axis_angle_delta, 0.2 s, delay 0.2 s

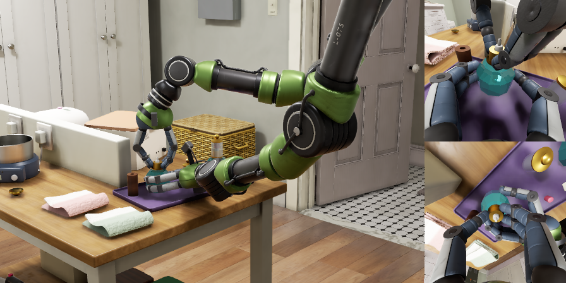R 645 -94 78, -1 0 -100, -90 -43 1, 16, tips 0 -17 145, 12 16 147, -12 17 147. L 641 -93 33, 96 -16 -24, -17 -99 0, 55, tips 0 37 146, 12 -35 146, -12 -35 147. Base. Camera -58 1262 532, 37 -89 -26, -93 -37 -1

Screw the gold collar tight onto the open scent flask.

right position: 0.0 0.1 0.0; rotation: 0.01 0.00 1.00 36.9; gripper: 2.6; thumb: 0.0 -0.4 0.0; index: 0.0 0.5 0.0; middle: 0.0 0.6 0.0
left position: 0.2 -0.1 0.0; rotation: 0.94 0.30 0.14 0.1; gripper: 4.0; thumb: 0.0 -1.7 -0.3; index: 0.0 1.5 -0.3; middle: 0.0 1.6 -0.3
base: 0.0 0.0 0.0
